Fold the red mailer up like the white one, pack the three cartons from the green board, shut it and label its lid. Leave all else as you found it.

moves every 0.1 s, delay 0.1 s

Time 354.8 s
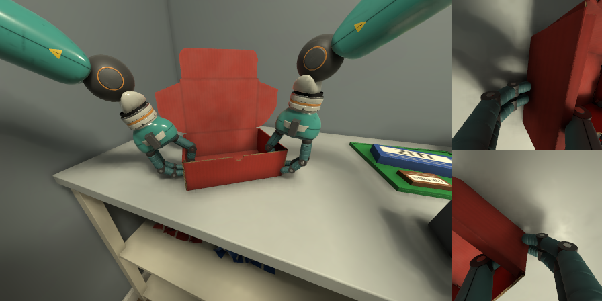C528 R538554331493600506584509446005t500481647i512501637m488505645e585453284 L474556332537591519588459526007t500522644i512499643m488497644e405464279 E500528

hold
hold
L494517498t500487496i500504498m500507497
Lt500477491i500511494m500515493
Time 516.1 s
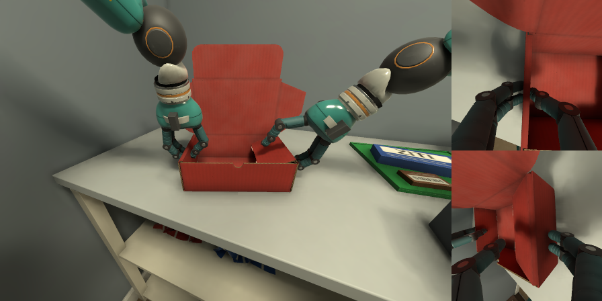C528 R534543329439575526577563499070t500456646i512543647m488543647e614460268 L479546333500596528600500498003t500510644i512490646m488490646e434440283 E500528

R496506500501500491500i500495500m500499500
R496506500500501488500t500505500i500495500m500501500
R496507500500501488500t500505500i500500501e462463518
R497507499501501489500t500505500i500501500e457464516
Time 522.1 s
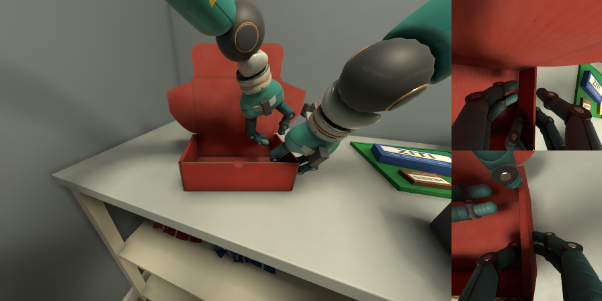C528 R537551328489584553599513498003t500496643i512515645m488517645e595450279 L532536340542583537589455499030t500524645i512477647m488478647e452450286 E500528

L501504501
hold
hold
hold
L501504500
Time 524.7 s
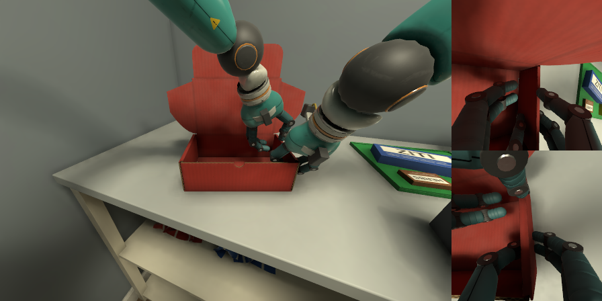C528 R538551328489584553599513498005t500495644i512515645m488518645e595450280 L533541341544582537588453498030t500524645i512477647m488478647e454453287 E500528

hold
hold
hold
L499514499t500495500
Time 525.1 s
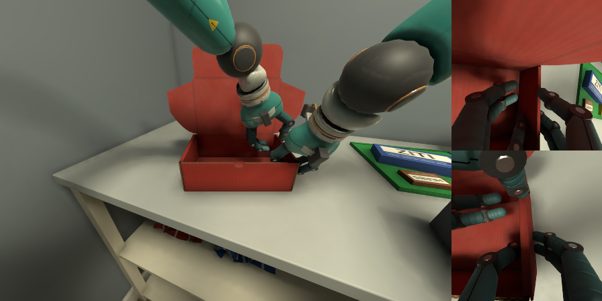C528 R538551328489584553599513498005t500495644i512515645m488518645e595450280 L533541341544581537588453498031t500525645i512477647m488478647e454453287 E500528

L498516499
L498518499t500495501
L497520499
L497520499
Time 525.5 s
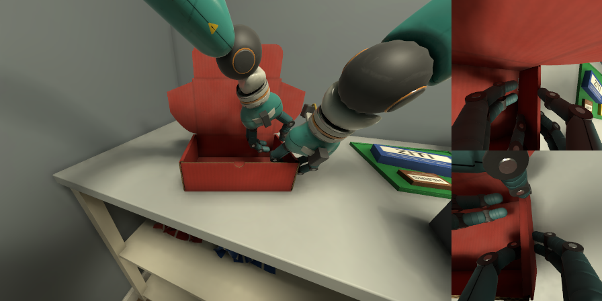C528 R538552328489584553599514498005t500494644i512515645m488517645e595451280 L533542341545581538588452498035t500530647i512477647m488478647e454454287 E500528

Lt500489499
Lt500488498
Lt500489497
Rt500512494i500494498m500494498 Lt500490497
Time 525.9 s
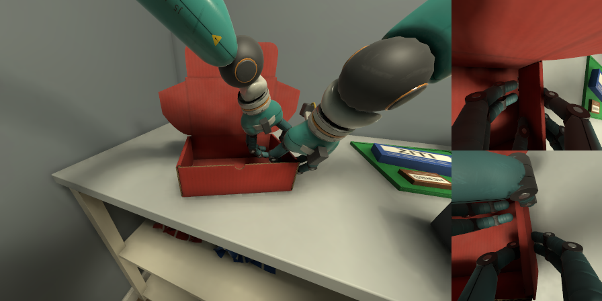C528 R537551327489584553599514499005t500493644i512514645m488517645e595450280 L533545340543582537589454499031t500525647i512477647m488478647e456455287 E500528

L498502500
L500500500t500491497
L502498500t500492497
hold
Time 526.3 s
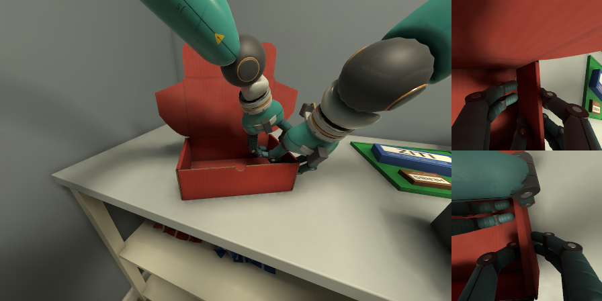C528 R537551327489584553599514499005t500494644i512514645m488518646e595450279 L534545340542583537589455499025t500520645i512477647m488478647e456455286 E500528

R503501500500501500500 L500499500t500496498
L500499500t500498499
Ri500495499m500492498 Lt500499499
Lt500500499
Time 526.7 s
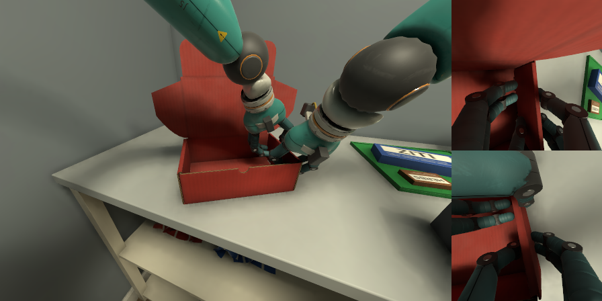C528 R537551327489584553599514499005t500494644i512514645m488519646e595450279 L534544340542583537589455499025t500519645i512477647m488478647e456455286 E500528

L499499500t500501500
Lt500501500
hold
L500500500t500501500
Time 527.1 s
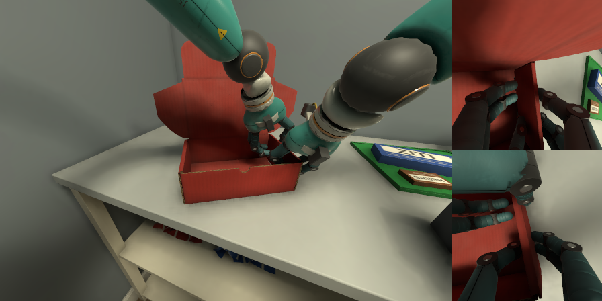C528 R537551327489584553599514499005t500494644i512514646m488519646e595450279 L534544340542583537589455499027t500522645i512477647m488478647e456455286 E500528

R500502500 L500497500
L499492500
L499490500500500501500
L499491500
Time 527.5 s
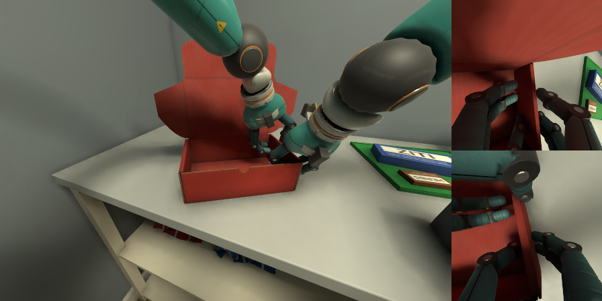C528 R538551328489584553599514498005t500495644i512514646m488519646e595450279 L534541341542583537590455499028t500523645i512477647m488478647e456453286 E500528

L500494499t500501500
L500497500
L500499500
hold
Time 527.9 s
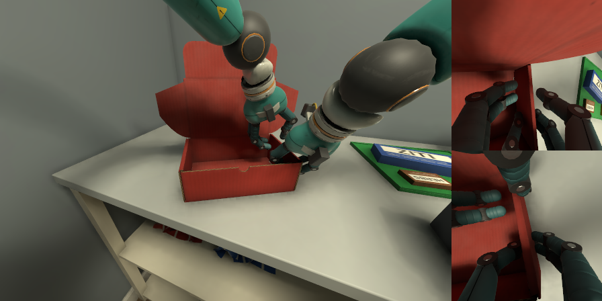C528 R538551328489584553599514498005t500495644i512514646m488519646e595450279 L534539340541583537590456499029t500524645i512477647m488478647e455451286 E500528

L500499500500500501500
L499499501
hold
L499500500
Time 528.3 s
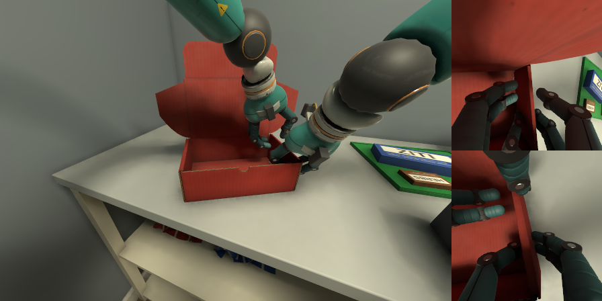C528 R538551328489584553599514498005t500495644i512514646m488519646e595450279 L533538341541584537590457499029t500524645i512477647m488478647e455451286 E500528

L499499500
hold
L499500500500500501500
L498500500
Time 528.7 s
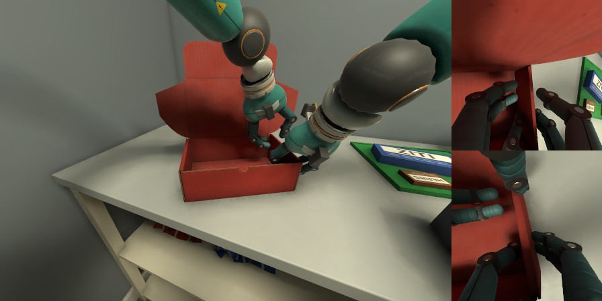C528 R538551328489584553599514498005t500495644i512514646m488519646e595450279 L533538341541584537590457499029t500524645i512477647m488478647e455451286 E500528

L497499500500500502500
L495498500
L496499500500500501500
hold
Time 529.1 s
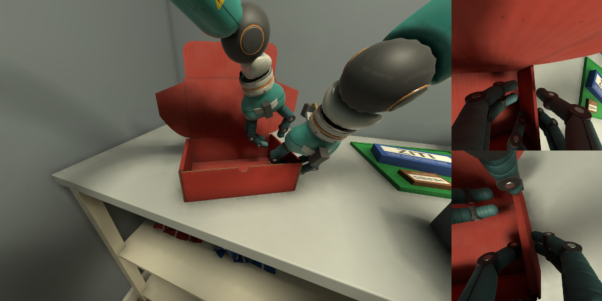C528 R538551328489584553599514498005t500495644i512514646m488519646e595450279 L531537340539584537591459499029t500524645i512477647m488478647e454450286 E500528

L500500500
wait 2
L499501499500496501500
L499502497500492501500
L500502495500491501500
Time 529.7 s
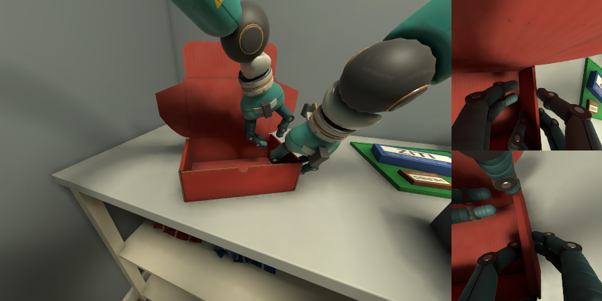C528 R538551327489584553599514498005t500495644i512514646m488519646e595450279 L531538340536585539591460503029t500524645i512477647m488478647e457447285 E500528

L499502496500491501500
L499503498
L499506499
L499507500
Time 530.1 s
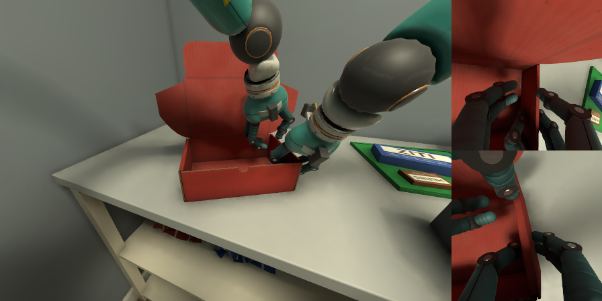C528 R537551328489584553599514498005t500495644i512514646m488519646e595450279 L530539339532585542591461511029t500524645i512477647m488478647e460446284 E500528

L499508500
L499510499t500500501
L498512499499499501500t500499501
L498512499
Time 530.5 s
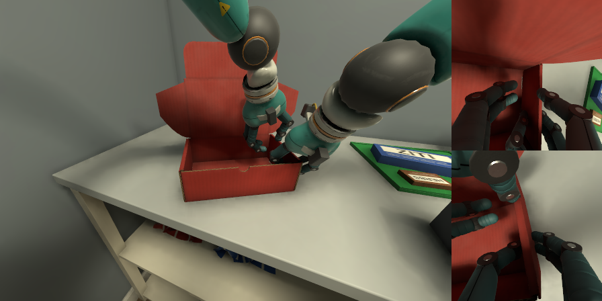C528 R538551328489584553599514498005t500495644i512514646m488519646e595451279 L530540339532584543591459511031t500525645i512477647m488478647e460446284 E500528

hold
Lt500497501
hold
Lt500496501
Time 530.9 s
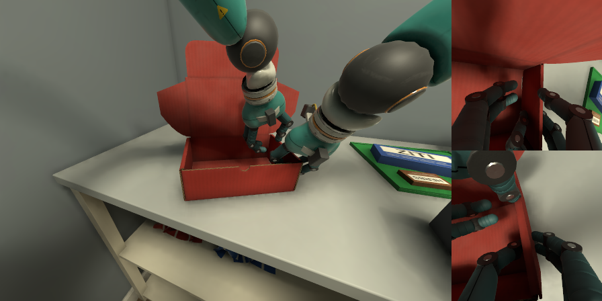C528 R538552328490584553599513498005t500495644i512515646m488519646e595451280 L530540339533584543590459512032t500527646i512477647m488478647e460446284 E500528

R499501500 Lt500495500
Lt500494500
Lt500493500
L498512500
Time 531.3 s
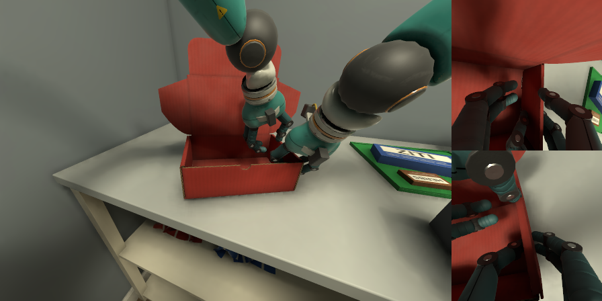C528 R538551328490584553599513498005t500495644i512515646m488519646e595451280 L530540339533584543590458512032t500527646i512477647m488478647e460446284 E500528

L498514500t500493499
L498516499t500493499
L497518499
L497519499t500493499e507509500
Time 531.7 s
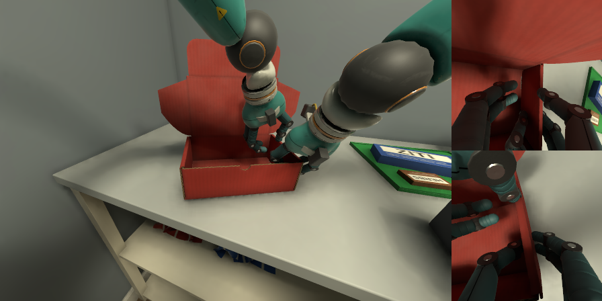C528 R538552328490584553599513498005t500495644i512515646m488519646e595451280 L531540339534584543590458511030t500525646i512477647m488478647e460446284 E500528

Le507509500
Lt500491499
hold
hold
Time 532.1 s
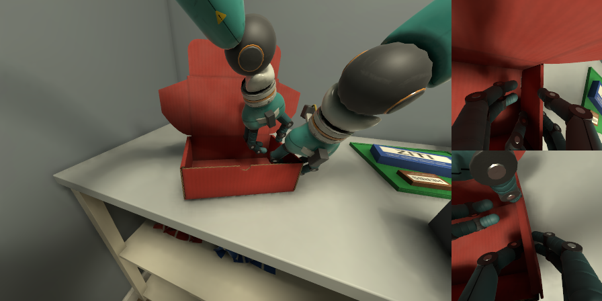C528 R538552328490584553599513498005t500495644i512515646m488519646e595451280 L531541339535583543590457511031t500526645i512477647m488478647e460447284 E500528

R500501500t500507497i500496499m500494499 L496518499498500505500t500490500
Rt500502500i500499500m500499500
R501501500t500499500i500501500m500501500
Rt500498500i500503500m500503500 Lt500489499
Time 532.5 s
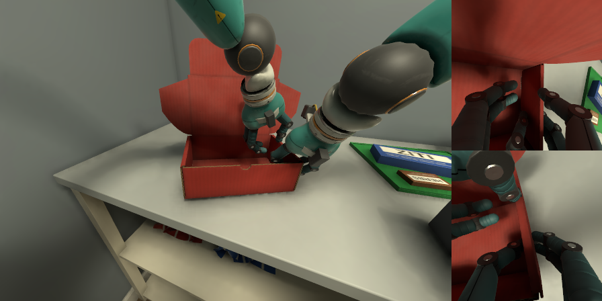C528 R538552328489584553599514498007t500493645i512515646m488520646e596451280 L531541339535583543590457511032t500527646i512477647m488478647e460446284 E500528

R501500501t500497499i500504500m500504500 Lt500488498
R502500502t500494500i500505500m500505500
Rt500488500i500503500m500503500 Lt500487498
Rt500488501i500500501m500499500
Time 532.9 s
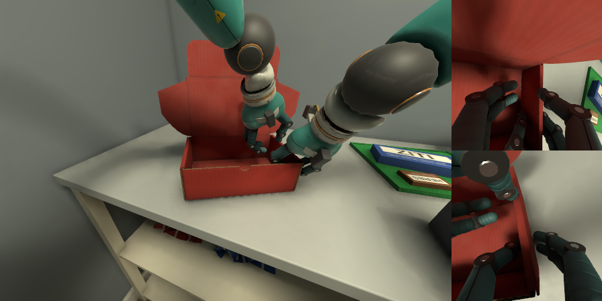C528 R539552327489584553599514498018t500487645i512520646m488524646e596451279 L531541339535583543590457511030t500525646i512477647m488478647e460446284 E500528

Rt500492500m500497500
Rt500497500i500499500m500495500
hold
Rt500500501
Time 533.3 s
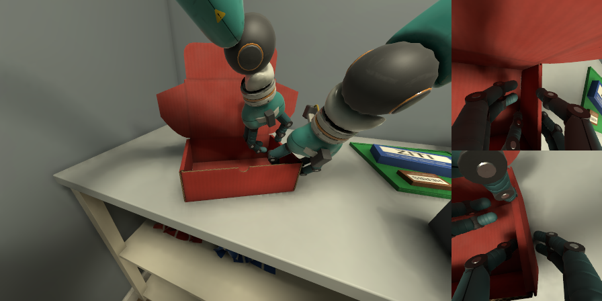C528 R539552328489584553599514498023t500480645i512519646m488520646e596451279 L531541339535583543590457511029t500524645i512477647m488478647e460446284 E500528

R501501503
hold
R501501503
hold
